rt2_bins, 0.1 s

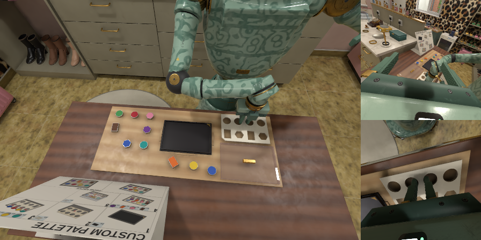R 385 2 830, 0 0 -100, 0 100 0, 19. L 402 208 1197, 54 -81 -22, -83 -55 -2, 110. Base. Camera 782 -223 1484, -50 -6 -86, -9 100 -2

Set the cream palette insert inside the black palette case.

0 127 128 137 128 128 138 254 128 128 128 128 128 128 0 128 128 128
